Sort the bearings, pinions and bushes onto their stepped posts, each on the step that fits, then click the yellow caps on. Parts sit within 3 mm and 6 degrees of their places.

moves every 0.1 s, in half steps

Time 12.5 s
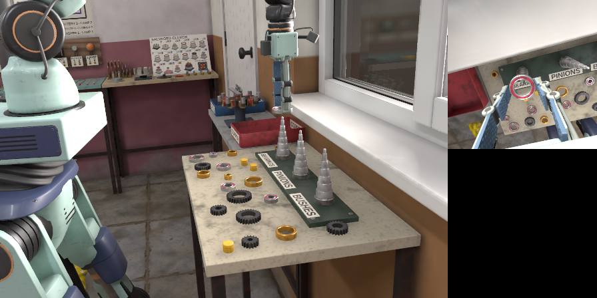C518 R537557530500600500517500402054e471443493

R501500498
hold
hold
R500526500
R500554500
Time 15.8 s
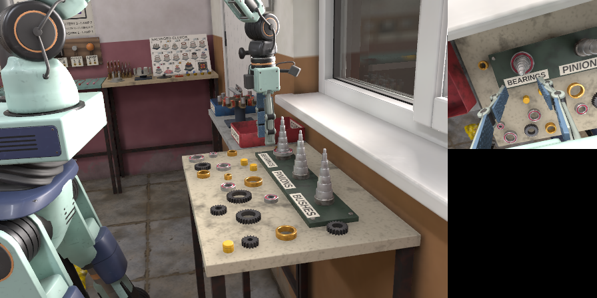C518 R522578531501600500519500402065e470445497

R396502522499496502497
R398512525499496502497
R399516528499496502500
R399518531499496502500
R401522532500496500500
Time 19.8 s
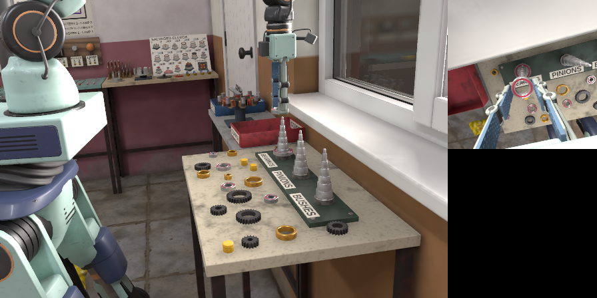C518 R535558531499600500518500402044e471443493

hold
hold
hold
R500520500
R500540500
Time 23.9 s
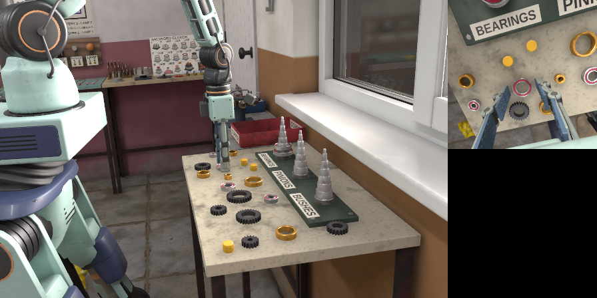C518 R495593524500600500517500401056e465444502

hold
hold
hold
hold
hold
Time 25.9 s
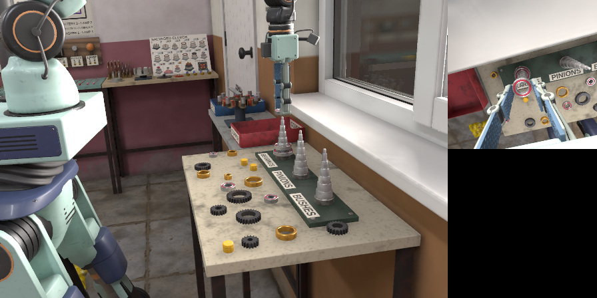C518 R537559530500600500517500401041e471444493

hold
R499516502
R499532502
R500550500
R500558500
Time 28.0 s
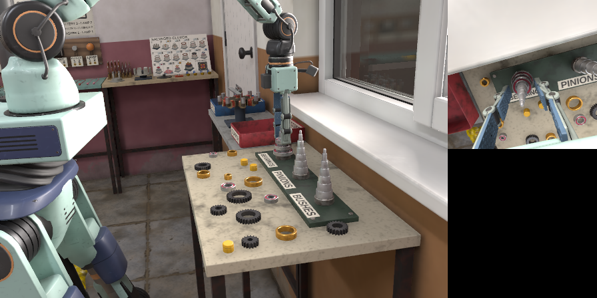C518 R536578530500600500516500401052e477453497

R470464493500512500500
R447476484500522500500
R433496467500526500500
R429510444500528500500
R432520427499528502500
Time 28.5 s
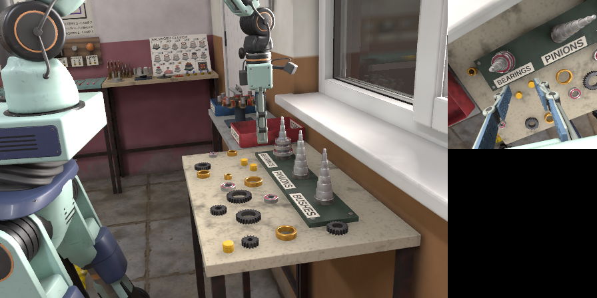C518 R520575521501600500494500400052e468441494

R438522419499528502500
R443524415499528502500
R444524413499528502500
R446526417500526500500
R448530418500528500500
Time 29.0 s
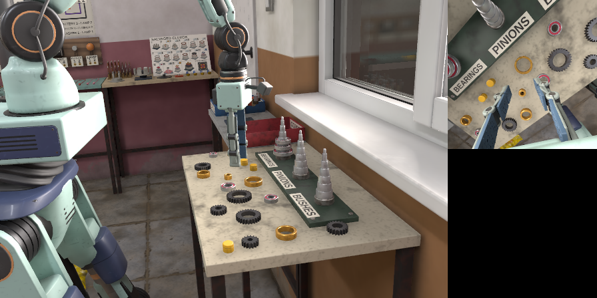C518 R505581500501600500471500404052e465434487

R456534431499524502500
R469536453499516502500
R483528476499508502500
R494512491499504502500
R498504499
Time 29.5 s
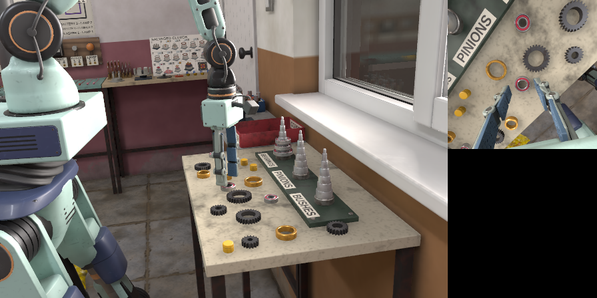C518 R498589489500600500457500410052e469436483

hold
hold
R502512501
R500524500
R500524500
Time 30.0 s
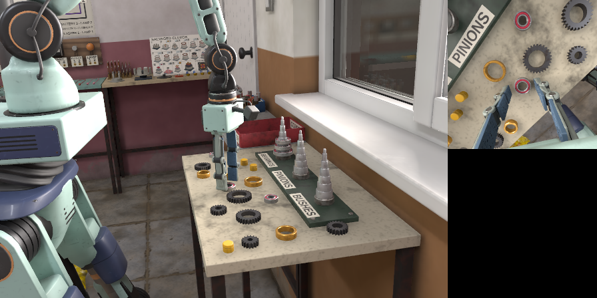C518 R498592489500600500457499410052e471438484

R500514500500500500472
R500506500
hold
R500502500
hold
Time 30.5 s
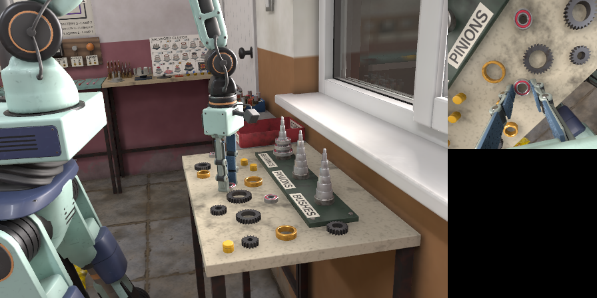C518 R498593489500600500457500410035e472440484

hold
hold
hold
R504476505500496500500
R511450513500492500500
R528434530500484500500
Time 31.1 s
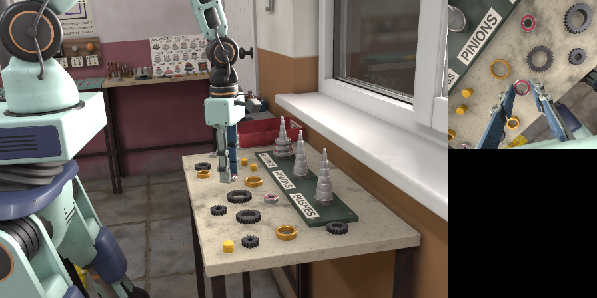C518 R500586491500600500461500408035e468436484

R546430550500474500500
R557436561500472500500
R561444566500472500500
R563446570500472500500
R563446570501472498500
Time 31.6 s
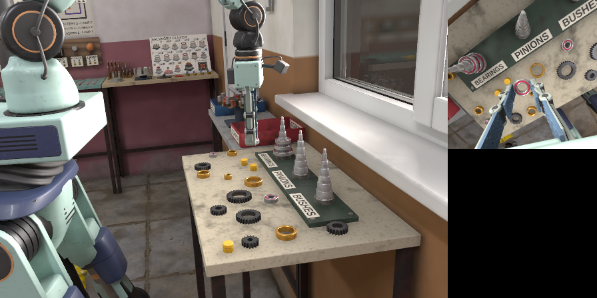C518 R514571506499600499485499401035e463433486

R562448569501472498500e504512518
R562450569501472498500
R563456570501472498500
R563464567502474501500
R551484556502480501500
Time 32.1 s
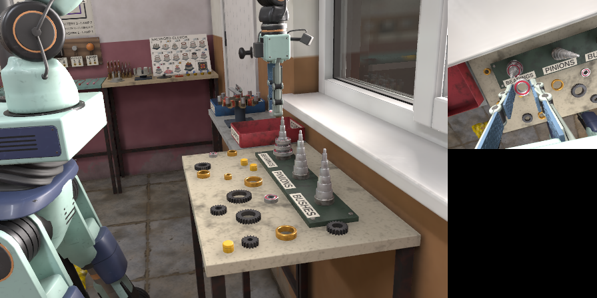C518 R533557527499600499513500401035e467439491

R537502541501486498500
R518508520
hold
hold
R500498500
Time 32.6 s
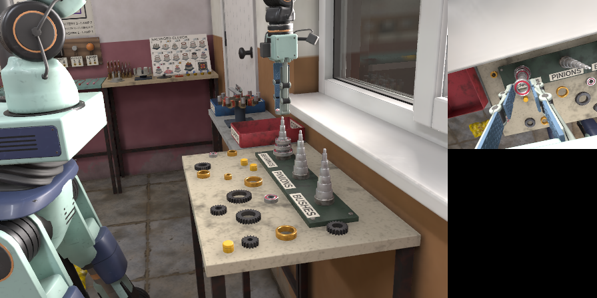C518 R536559530500600500517500401035e470443494

R500504500
R500522500
R500542500
R500552500
R500554500
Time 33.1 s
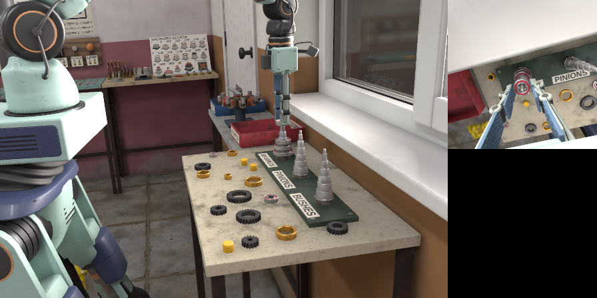C518 R536566530500600500517500401035e473447495

R500542500
R500528500
R500520500
R500518500
R501512498
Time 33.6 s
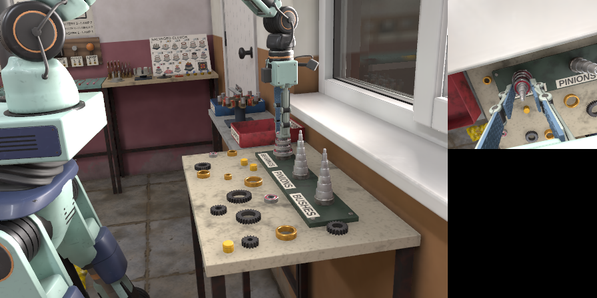C518 R536575530500600500517500401035e475451497

R500504500
hold
hold
R500502500500500500512
hold
hold
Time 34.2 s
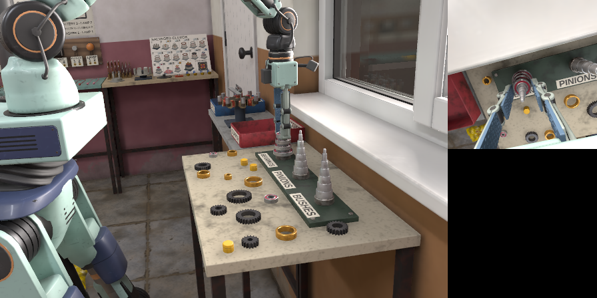C518 R536575530500600500517500401046e475451497

hold
hold
hold
R496488499
R490468497
R473464493
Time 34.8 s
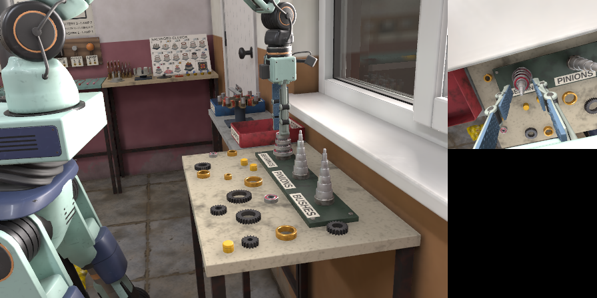C518 R535571530500600500517500401047e474449496

R452478485
R447496464
R459510434
R474520410
R486526399
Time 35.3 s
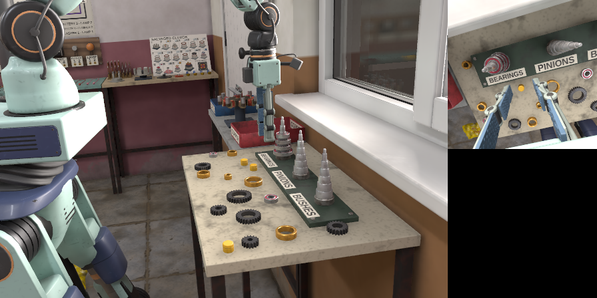C518 R524572514501600500517500401047e469439489

R493526399
R497526397
R497526397
R497528397
R496528399
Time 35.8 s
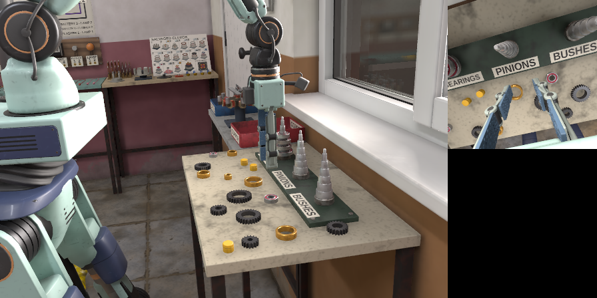C518 R522580485500600500517500401047e473437475

R498532400
R498536417
R496540440
R500528468
R501512488
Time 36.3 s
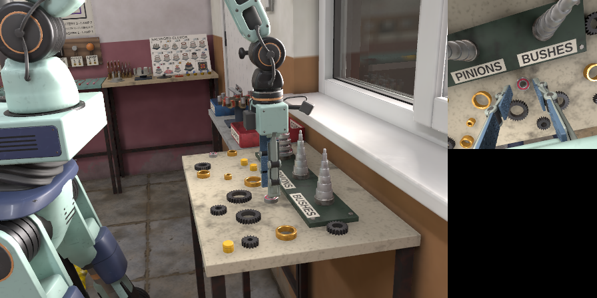C518 R522589468500600500517500401047e479441464

hold
hold
R500514500
R501526498
R501524498
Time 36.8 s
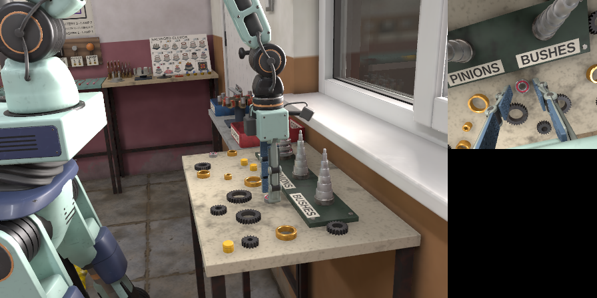C518 R522592468500600500517500401047e481444465

R500512500500500500472
R497506500
R500504500
hold
hold
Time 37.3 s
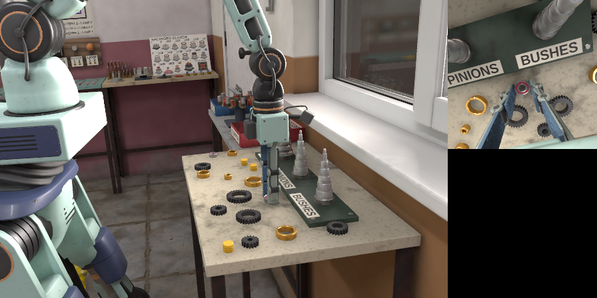C518 R522593468500600500517500401031e482445465

hold
hold
R501478506
R504454515
R508440537
R513436561
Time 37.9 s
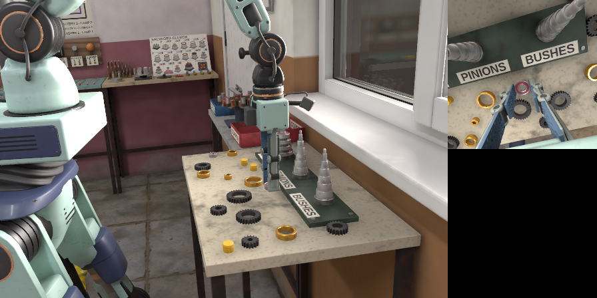C518 R523585472500600500517500401031e477440467

R519442577
R520450586
R520456586
R520454588
R519456587
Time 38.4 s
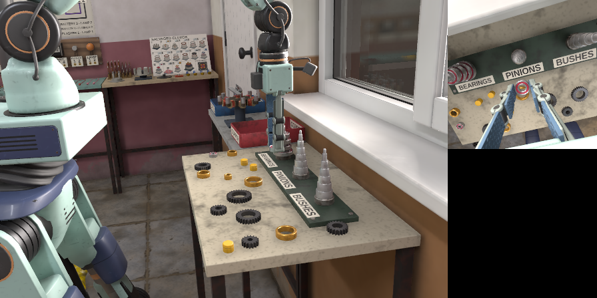C518 R528572493500600499517499401031e471436478

R519456587
R520456588
R520460586
R520464586
R520472586
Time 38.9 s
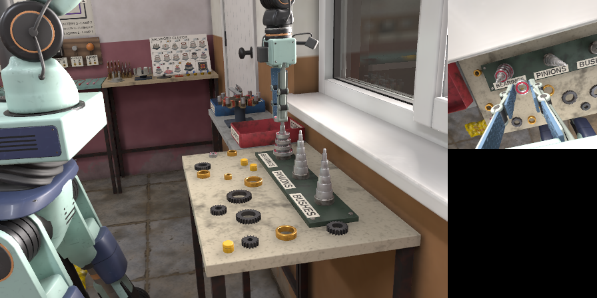C518 R534559519500600499517499401031e469439488

R516490570
R511506547
R506508522
R503502507
hold
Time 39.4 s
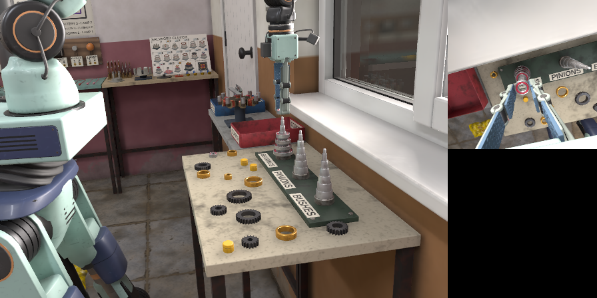C518 R537559530500600500517500401031e471444493

hold
R498514499
R498528499
R500536500
R500536500
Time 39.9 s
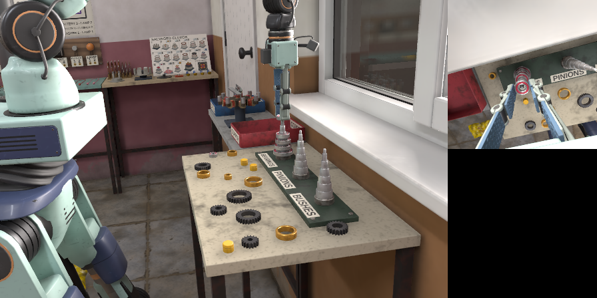C518 R536564530500600500517500401031e472446494

R500532500
R500526500
R500520500
R500518500
R500512500
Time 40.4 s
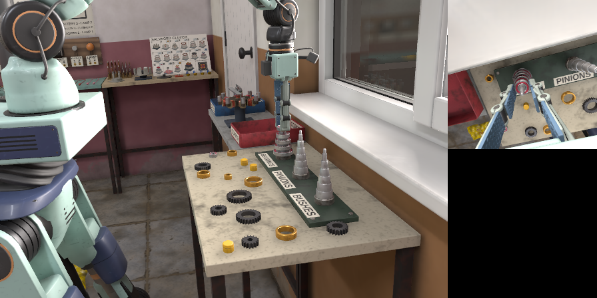C518 R536571530500600500517500401031e475449495

hold
hold
R500500500500500500511
hold
hold
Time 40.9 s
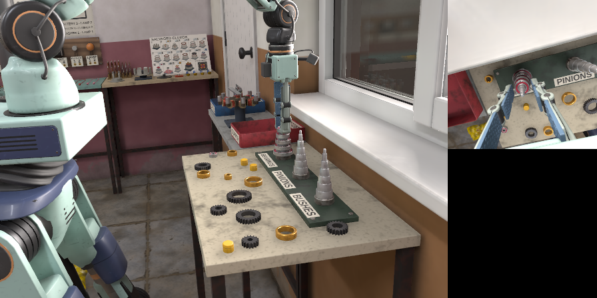C518 R536571530500600500517500401040e475449495

hold
R496490499
R491470499
R472466497
R445478495
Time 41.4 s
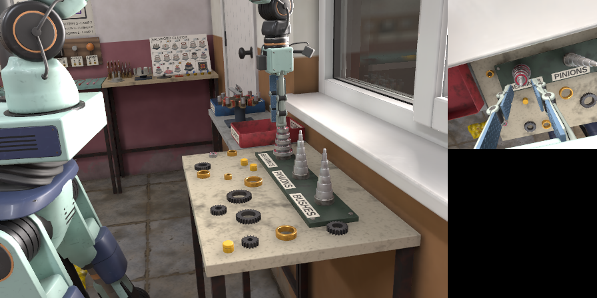C518 R532566530500600500517500401042e472445494

R423500504
R413520522
R410534536
R414540544
R419540548
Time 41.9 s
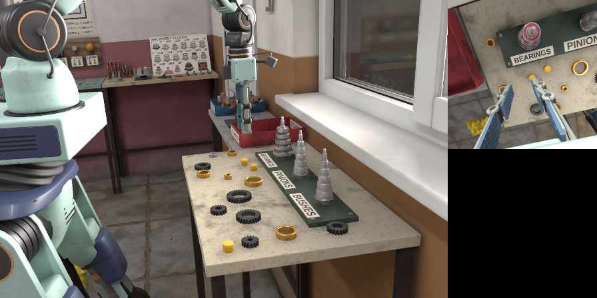C518 R509573538500600500517500401042e462439499

R418542549
R419544548
R422548547
R436548541
R457546526
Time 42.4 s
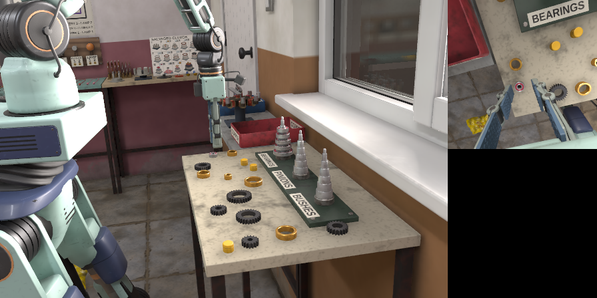C518 R489586550500600499517499401042e455444511

R478532514
R491514506
hold
hold
hold
R500514500
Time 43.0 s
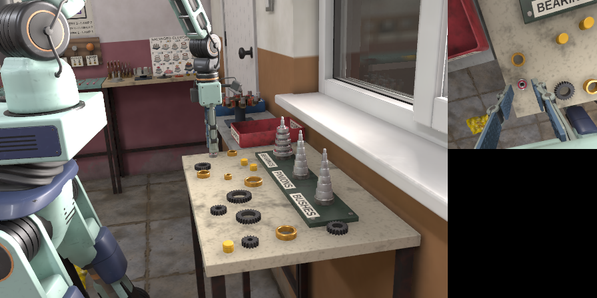C518 R487589552500600500517500401042e455446514

R500526500
R500524500
R500512500500500500471
R500506500
R500504500
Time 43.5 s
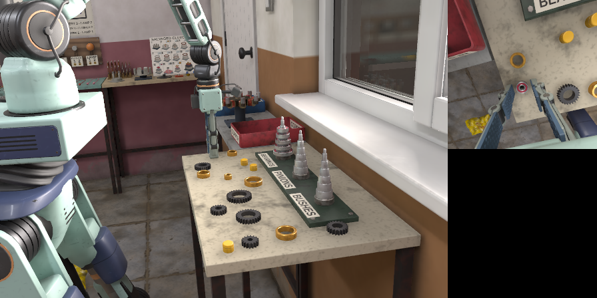C518 R487593552500600500517500401038e456449515

hold
hold
hold
hold
R505476496
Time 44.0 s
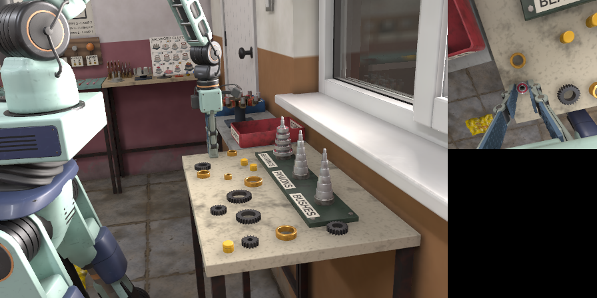C518 R487593552500600500517500401024e456449515

R515450493
R536436484
R557432475
R573434471
R579442468
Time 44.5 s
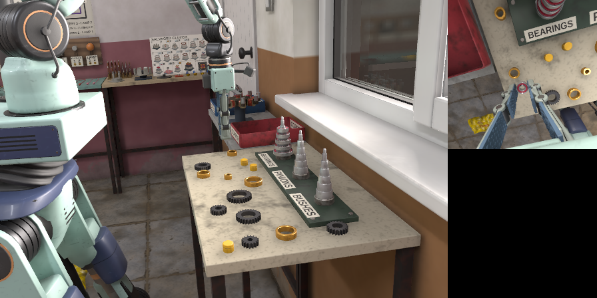C518 R497579547500600500517500401024e458441506

R582446468
R580446467
R580448467
R583450466
R584454465
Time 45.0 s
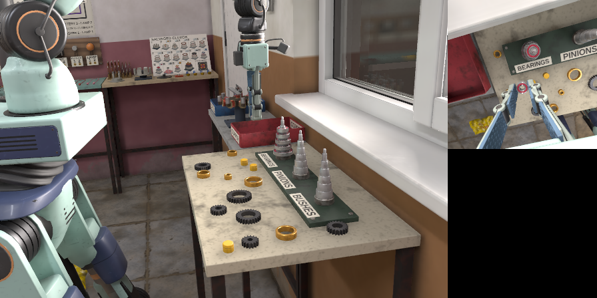C518 R521562537500600500517500401024e464439496

R582464465
R564486472
R546504481
R524508490
hold
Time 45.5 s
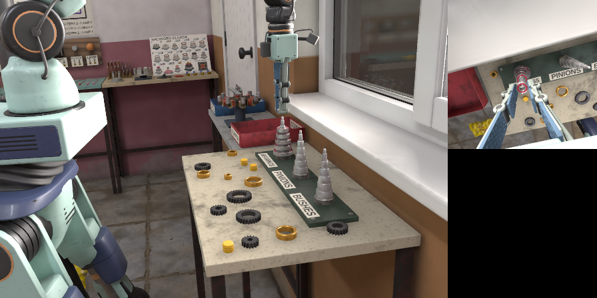C518 R537559530499600500517500401024e471444493

hold
hold
R500514500
R500530500
R499532502
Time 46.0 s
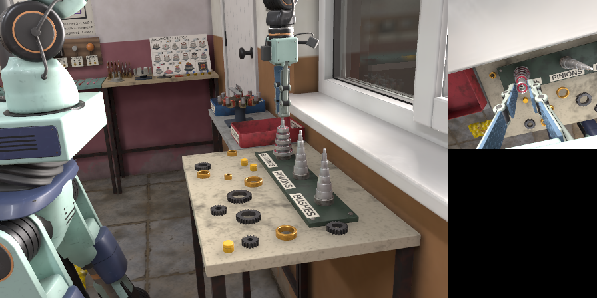C518 R536562530500600500517500401024e472445493

R499524502
R500520500
R500520500
R500512500
hold
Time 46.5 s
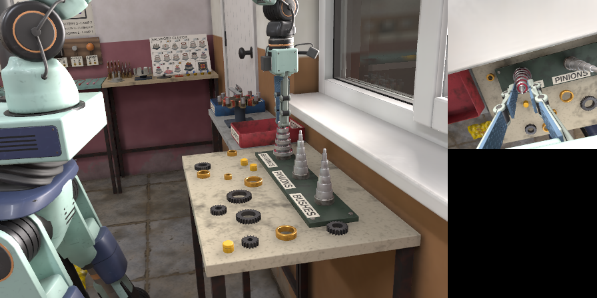C518 R536567530500600500517500401024e474447495

hold
R500500500500500500511
hold
hold
hold
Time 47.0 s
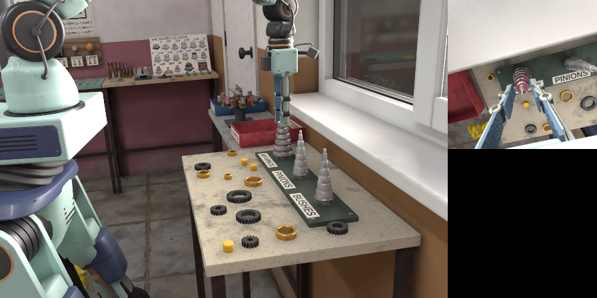C518 R536567530500600500517500401036e474447494

R496490499
R490470497
R471466492
R448480483
R437502465
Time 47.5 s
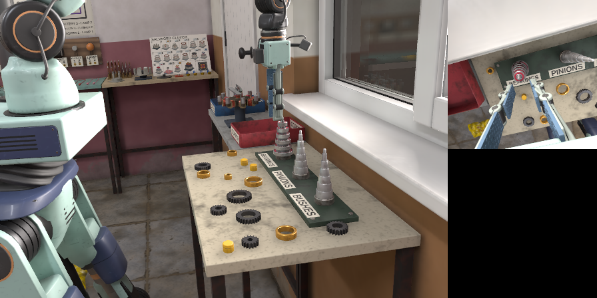C518 R530562528500600500517500401036e468440492

R439520437
R450532415500500500538
R460536408
R463538407
R466540407
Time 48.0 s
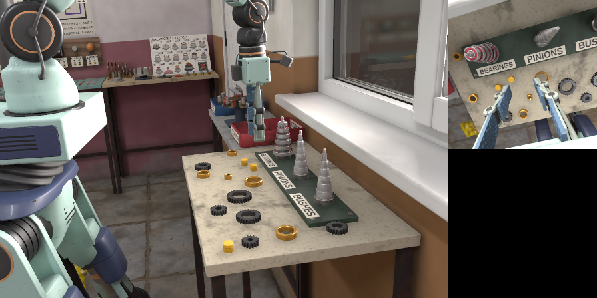C518 R517569509501600500517500401050e465433483

R468540408
R467540405
R466542407
R468544411
R474546427
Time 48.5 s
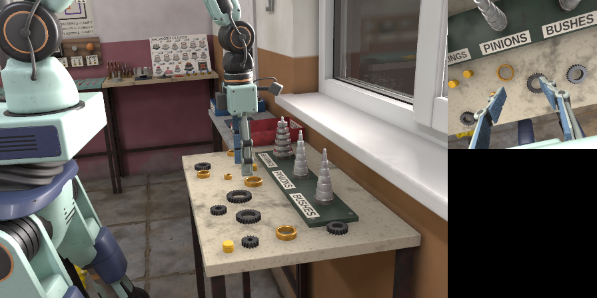C518 R507582481501600500517500401074e469433472

R483544448
R490532473
R495516489
hold
hold
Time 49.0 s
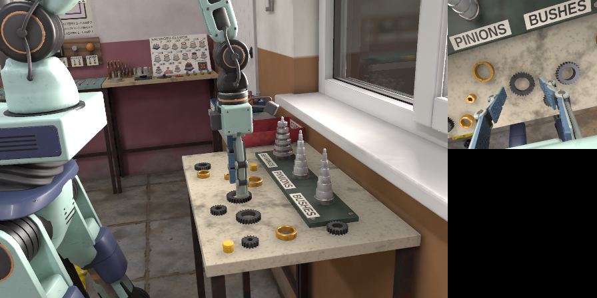C518 R504589474500600500517500401074e474436468

hold
R502512501
R502526501
R500524500
R500514500500500500471
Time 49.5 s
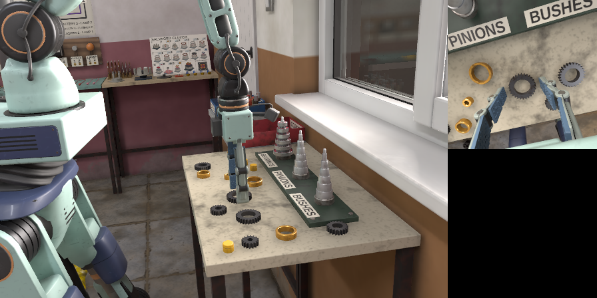C518 R504593474500600500517500401074e477439469

R500506500
R500504500
hold
hold
hold
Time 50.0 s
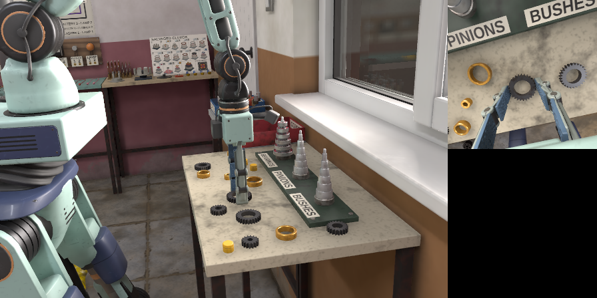C518 R504594474500600500517500401056e477440469

hold
R506474502
R513444507
R530424517
R549414525
